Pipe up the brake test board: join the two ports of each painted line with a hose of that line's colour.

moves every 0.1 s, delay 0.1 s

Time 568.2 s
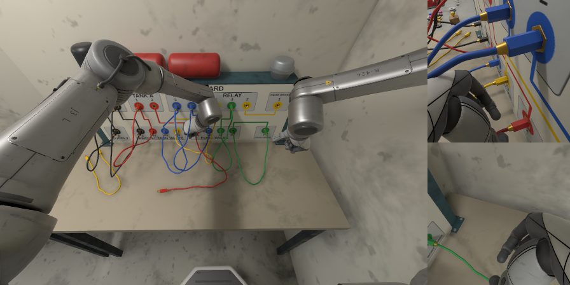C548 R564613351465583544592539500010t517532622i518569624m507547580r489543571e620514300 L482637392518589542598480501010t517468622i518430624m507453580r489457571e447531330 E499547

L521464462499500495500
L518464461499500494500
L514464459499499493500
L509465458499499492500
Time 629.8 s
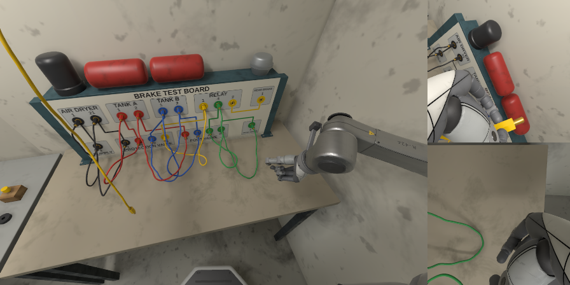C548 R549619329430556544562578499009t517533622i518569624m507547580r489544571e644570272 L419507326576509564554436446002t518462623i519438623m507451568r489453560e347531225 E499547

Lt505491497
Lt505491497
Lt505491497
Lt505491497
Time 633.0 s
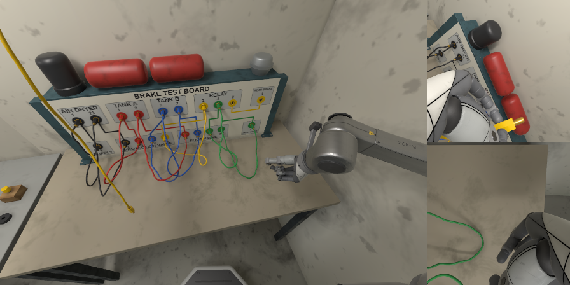C548 R549619329430556544562578499009t517533622i518569624m507547580r489544571e644570272 L419507326576509564554436446002t518462623i519438623m507451568r489453560e347531225 E499547

Lt505491497
Lt505491497
Lt505491497
Lt505491497
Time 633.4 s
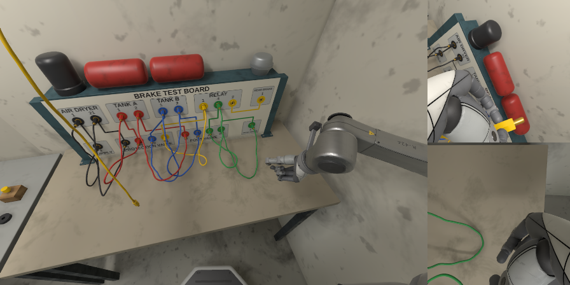C548 R549619329430556544562578499009t517533622i518569624m507547580r489544571e644570272 L419507326576509564554436446002t518462623i519438623m507451568r489453560e347531225 E499547

Lt505491497
Lt505491497
Lt505491497
Lt505491497
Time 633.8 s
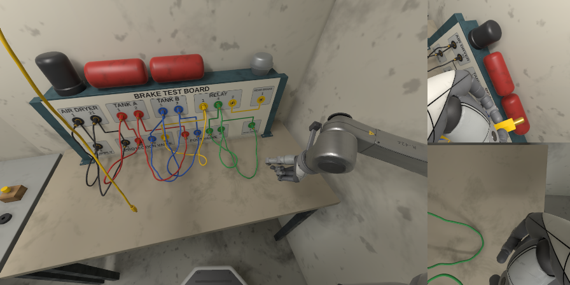C548 R549619329430556544562578499009t517533622i518569624m507547580r489544571e644570272 L419507326576509564554436446002t518462623i519438623m507451568r489453560e347531225 E499547

Lt505491497
Lt505491497
Lt505491497
Lt505491497
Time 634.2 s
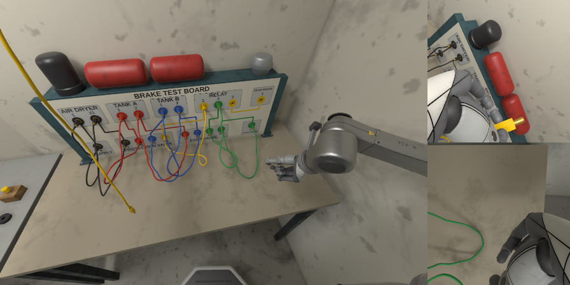C548 R549619329430556544562578499009t517533622i518569624m507547580r489544571e644570272 L419507326576509564554436446002t518462623i519438623m507451568r489453560e347531225 E499547

Lt505491497
Lt505491497
Lt505491497
Lt505491497
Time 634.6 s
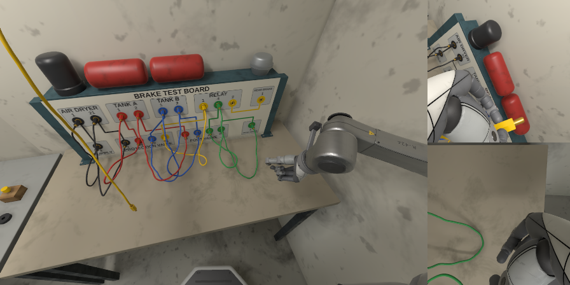C548 R549619329430556544562578499009t517533622i518569624m507547580r489544571e644570272 L419507326576509564554436446002t518462623i519438623m507451568r489453560e347531225 E499547

Lt505491497
Lt505491497
Lt505491497
R494499499 L503499496t505491497
R484499498 L507499492t505491497
R470501497 L513499487t505491497
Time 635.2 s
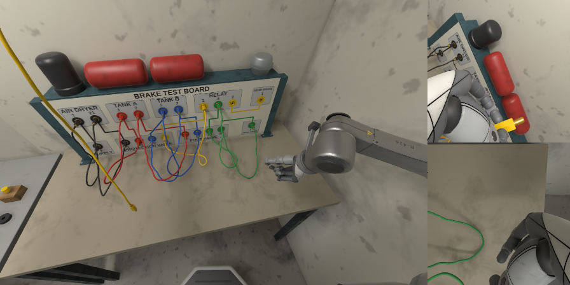C548 R548619329430556544562578499009t517533622i518569624m507547580r489544571e643571273 L420506325576509564554436446002t518462623i519438623m507451568r489453560e347531225 E499547

R457502495500500502500 L519499482t505491497
R450504491500500504500 L520499482t505491497
R449508485500500505500 L516499485t505491497
R460514475500500506500 L510500490t505491497
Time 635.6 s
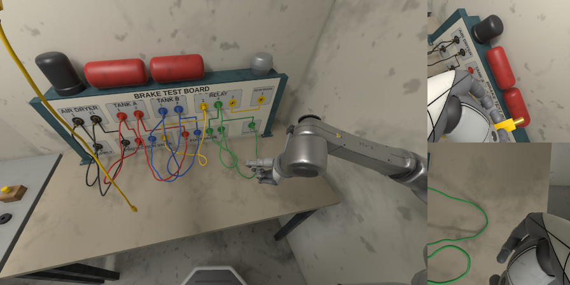C548 R530620327428554544559580499009t517533622i518569624m507547580r489544571e633582285 L427507319576509565554436446002t518462623i519438623m507451568r489453560e347529225 E499547

R476520464500500508500 L505499494t505491497
R494521461500500508500 Lt505491497
R508516469500500506500 Lt505491497
R514513476499500504500 Lt505491497
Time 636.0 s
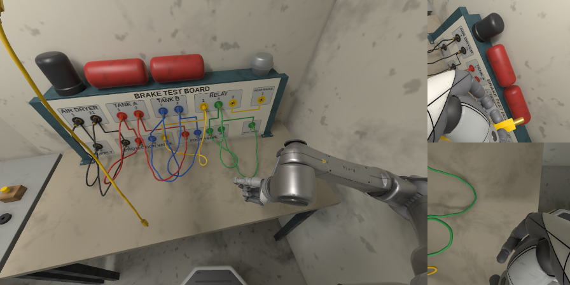C548 R522628313423546544551586500009t517533622i518569624m507547580r489544571e628595281 L429506317576509564554436446002t518462623i519438623m507451568r489453560e347529226 E499547

R514512480499499504500e518510460 Lt505491497
R512510482500499504500e505542433 Lt505491497
R513509485501500503500e484573404 Lt505491497
R515508486501500502500e458584390 Lt505491497
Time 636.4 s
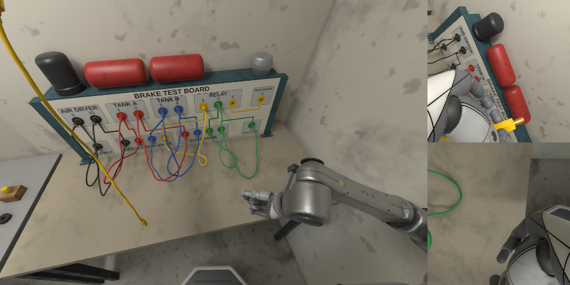C548 R526632305420542543546589500009t517533622i518569624m507547580r489544571e630610255 L428507317576509564554435446002t518462623i519438623m507451568r489453560e347529225 E499547

R517509486500501502500e451565399 Lt505491497
R517509486500502502500e466534424 Lt505491497
R516509487501502502500e490507447 Lt505491497
R524512482501501503500e512485446 Lt505491497
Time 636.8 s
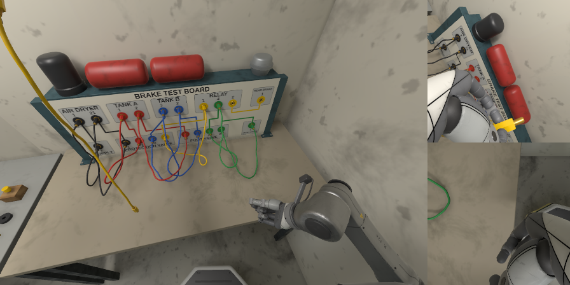C548 R532636301419540543544590499009t517533622i518569624m507547580r489544571e617627228 L428507317576509564554436446002t518462623i519438623m507451568r489453560e347529226 E499547

R535516474500501504500e524466432 Lt505491497
R542518468500500506500e526453424 Lt505491497
R544518467501500506500 Lt505491497
R544518470501500507500 Lt505491497
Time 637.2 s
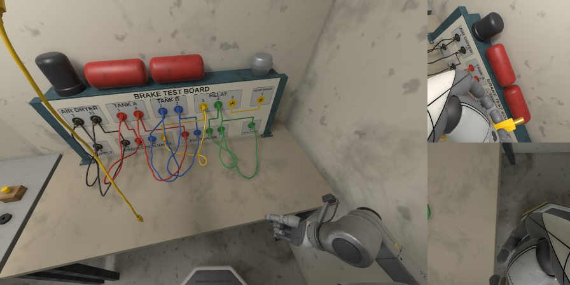C548 R548643289416534543537593499009t517533622i518569624m507547580r489544571e626610195 L428506317576509564554436446002t518462623i519438623m507451568r489453560e347529226 E499547

R544517472501500507500 Lt505491497
R538514478501501507500 Lt505491497
R528510484501501506500e499474473 Lt505491497
R515506492 Lt505491497
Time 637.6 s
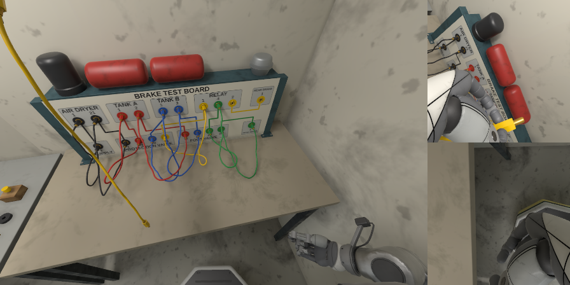C548 R562648280414526543529596500009t517533622i518569624m507547580r489544571e630594181 L428507318576509564554436446002t518462623i519438623m507451568r489453560e347529226 E499547

R506502496 Lt505491497
Lt505491497
Lt505491497
R499500500 Lt505491497
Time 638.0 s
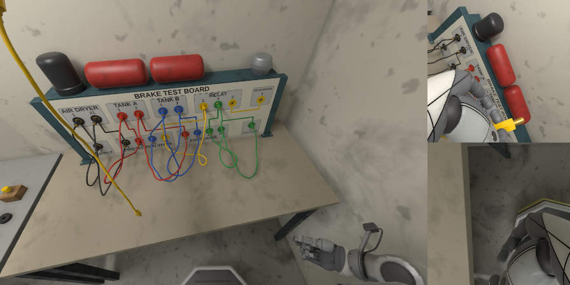C548 R565649279413524544527596500009t517533622i518569624m507547580r489544571e629591177 L428506318576509564554436446002t518462623i519438623m507451568r489453560e347529226 E499547

Lt505491497
Lt505491497
Lt505491497
Lt505491497
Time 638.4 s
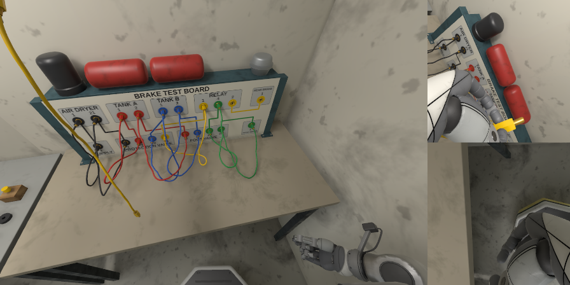C548 R564649279413524544527596500009t517533622i518569624m507547580r489544571e629591178 L428506318576509564554436446002t518462623i519438623m507451568r489453560e347529226 E499547

Lt505491497 B500500498
Lt505491497 B501500489
Lt505491497 B502499472
Lt505491497 B504498454
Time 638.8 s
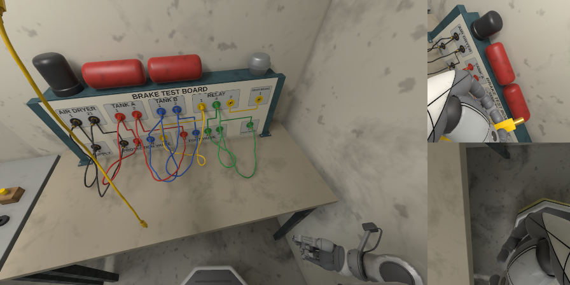C548 R564649279413524544527596501009t517533622i518569624m507547580r489544571e629591178 L428506318576509564554436446002t518462623i519438623m507451568r489453560e347529227 E499547

Lt505491497 B504497441
Lt505491497 B505497435
Lt505491497 B505497434
Lt505491497 B505497440
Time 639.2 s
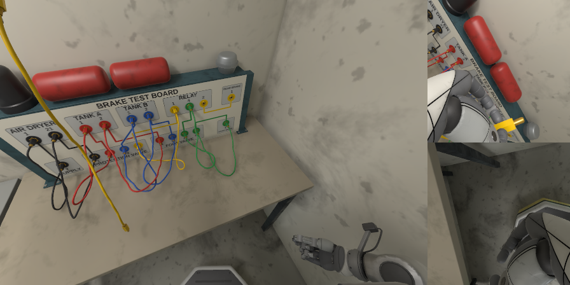C548 R564649279413524544527596500009t517533622i518569624m507547580r489544571e629591177 L428506318576509564554436446002t518462623i519438623m507451568r489453560e347528226 E499547

Lt505491497 B503498453
Lt505491497 B502499470
Lt505491497
Lt505491497
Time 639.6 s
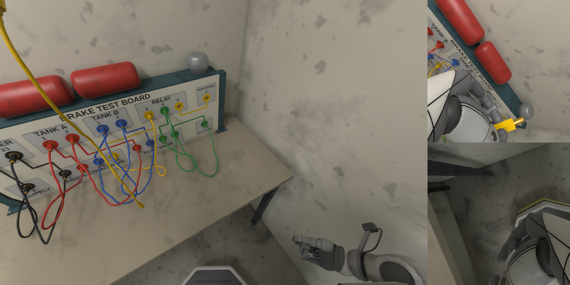C548 R564649279413524544527596500009t517533622i518569624m507547580r489544571e628591177 L428506318576509564554436446002t518462623i519438623m507451568r489453560e347528226 E499547

Lt505491497
Lt505491497
Lt505491497
Lt505491497
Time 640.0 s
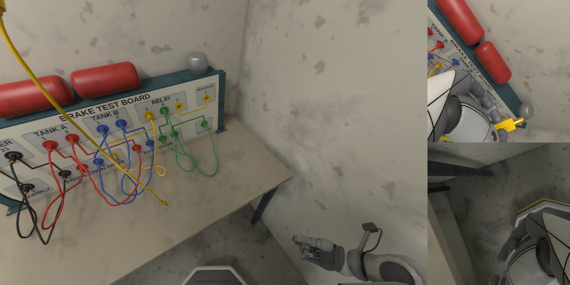C548 R564649279413524544527596500009t517533622i518569624m507547580r489544571e629591178 L428506318576509564554436446002t518462623i519438623m507451568r489453560e347529226 E499547

Lt505491497
Lt505491497
Lt505491497
Lt505491497
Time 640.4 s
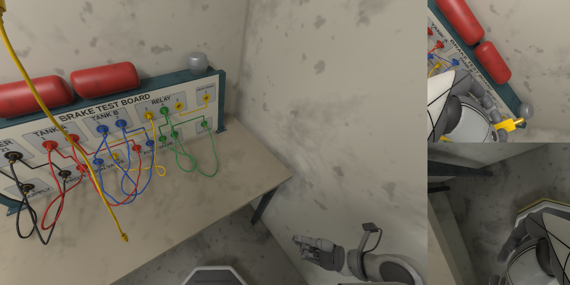C548 R564649279413524544527596500009t517533622i518569624m507547580r489544571e629591178 L428506318576509564554436446002t518462623i519438623m507451568r489453560e347529226 E499547

Lt505491497
Lt505491497
Lt505491497
Lt505491497
